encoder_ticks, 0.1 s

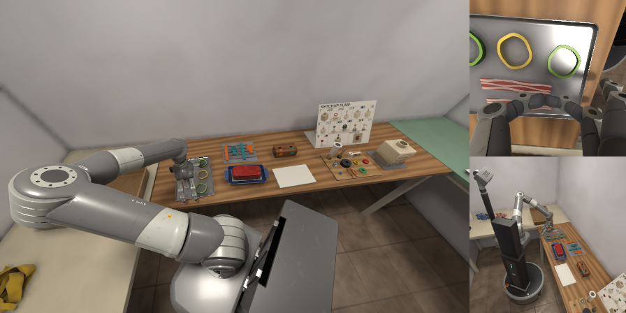R joints -27 58 -72 125 52 69 124, 431 -219 46, 0 0 -100, -64 76 0, 0, tips 0 -17 157, 30 103 172, 0 4 159, -30 101 173. Torso joints 755. Base. Head -62 48. Camera -23 87 803, 31 -59 -74, -88 -47 0
1736,2708,1230,3469,2636,2833,3460,0,0,-17,157,30,103,172,0,4,159,-30,101,173,755,0,0,2048,1342,2593

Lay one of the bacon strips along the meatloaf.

1736,2709,1230,3468,2636,2833,3460,10,0,-23,158,30,117,163,0,17,160,-30,115,164,755,0,0,2048,1342,2593
